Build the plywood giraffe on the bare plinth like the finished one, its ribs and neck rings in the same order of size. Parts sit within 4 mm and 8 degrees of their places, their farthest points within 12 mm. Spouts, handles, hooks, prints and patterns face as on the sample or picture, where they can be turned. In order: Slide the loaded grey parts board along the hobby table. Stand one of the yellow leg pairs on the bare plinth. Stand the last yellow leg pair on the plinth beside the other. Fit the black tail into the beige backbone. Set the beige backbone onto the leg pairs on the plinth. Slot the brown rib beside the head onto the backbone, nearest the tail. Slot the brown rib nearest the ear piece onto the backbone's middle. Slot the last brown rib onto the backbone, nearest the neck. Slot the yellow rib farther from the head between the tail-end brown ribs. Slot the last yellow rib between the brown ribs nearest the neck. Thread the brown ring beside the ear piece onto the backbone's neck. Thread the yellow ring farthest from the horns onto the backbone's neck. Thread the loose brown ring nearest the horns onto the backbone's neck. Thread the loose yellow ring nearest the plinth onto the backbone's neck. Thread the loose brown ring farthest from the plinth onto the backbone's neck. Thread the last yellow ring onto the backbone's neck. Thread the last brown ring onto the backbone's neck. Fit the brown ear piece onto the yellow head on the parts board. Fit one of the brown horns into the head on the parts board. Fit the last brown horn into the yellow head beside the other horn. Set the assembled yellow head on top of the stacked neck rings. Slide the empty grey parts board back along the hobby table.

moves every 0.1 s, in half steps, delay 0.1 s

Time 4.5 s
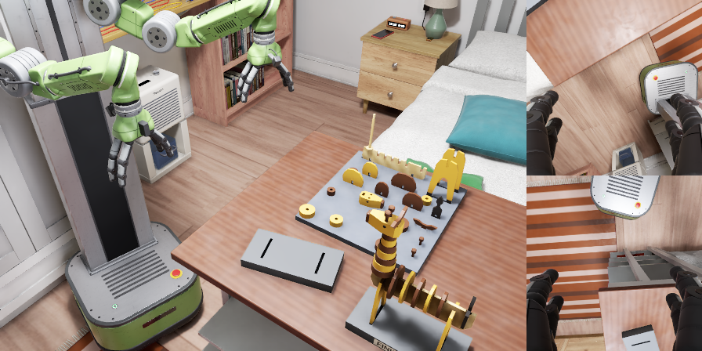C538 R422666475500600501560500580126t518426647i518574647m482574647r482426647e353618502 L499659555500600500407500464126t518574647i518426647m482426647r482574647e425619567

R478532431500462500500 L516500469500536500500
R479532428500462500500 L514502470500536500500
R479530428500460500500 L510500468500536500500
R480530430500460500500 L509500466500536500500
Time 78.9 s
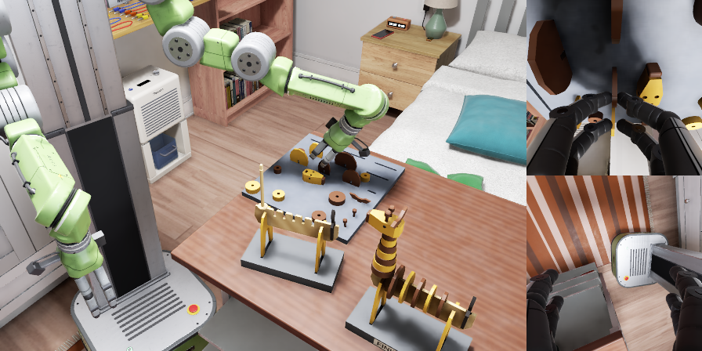C538 R404689407486597518439477576126t518426647i518574647m482574647r482426647e363618454 L537695521460587529441500419003t518509647i518490648m482490647r482511646e486615516

L491496500r500496500
L491484500t500498499i500503498m500501499r500499499
L490470499t500489496i500516493m500514493r500487494
L489452492499502498500t500481490i500528485m500526484r500475485
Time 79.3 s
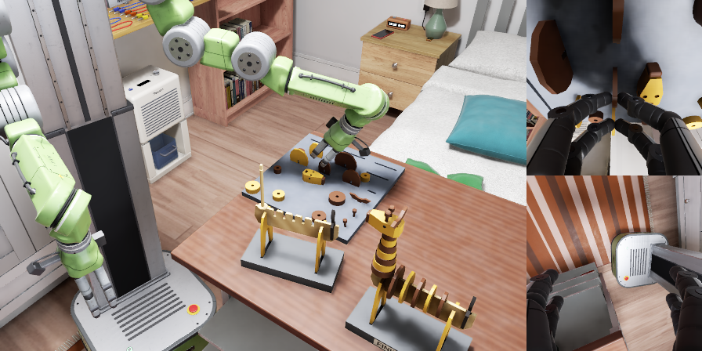C538 R404689407486597518439477576126t518426647i518574647m482574647r482426647e363618454 L538694521460587529441500419004t518510647i518490647m482494647r482508647e486615516

L487438484499508498500t500476486i500535478m500532478r500468479
L484442459496518497500
L480454436494528497500
L479462420494534497500i500533479
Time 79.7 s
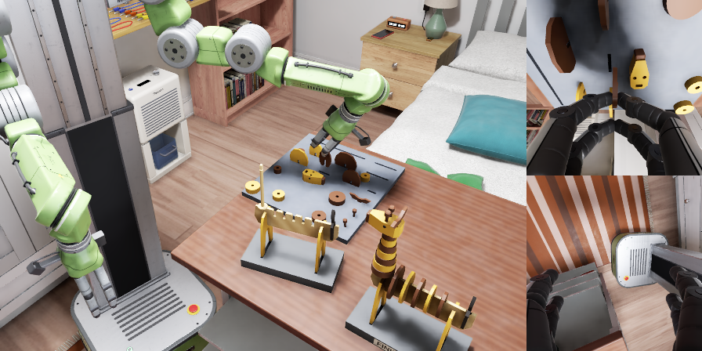C538 R404689407486597518439477576126t518426647i518574647m482574647r482426647e363618454 L537685519462588530438500422000t518508646i518493646m482496645r482506645e482609515

L478466416494536497500
L481468417494536497500
L482468418495536496500
L481468417495536496500
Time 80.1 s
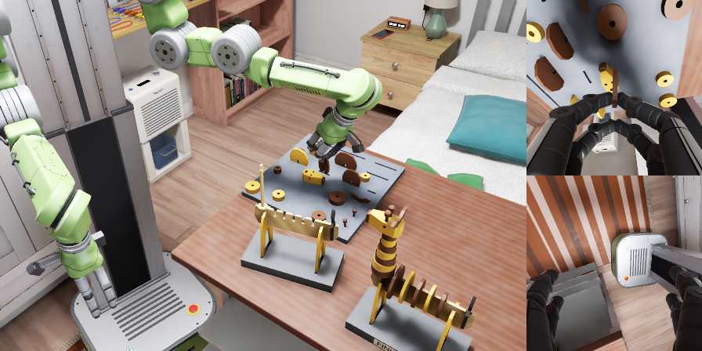C538 R404689407486597518439477576126t518426647i518574647m482574647r482426647e363618454 L534676500475590534418499443000t518508646i518493646m482496645r482506645e476607507

L479468418496536497500
L479468418499538498500
L481470417501538497500
L481470417501536497500
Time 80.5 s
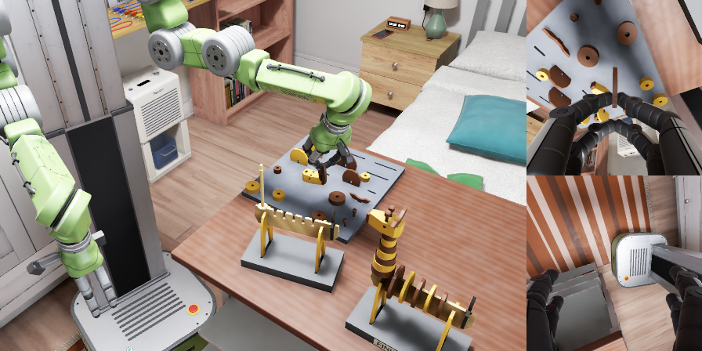C538 R404689407486597518439477576126t518426647i518574647m482574647r482426647e363618454 L532669482487592538405500468000t518508646i518493646m482496645r482506645e472605499

L481468417502536499500
L482468418503538498500
L481468417503538498500
L481470417504536500500
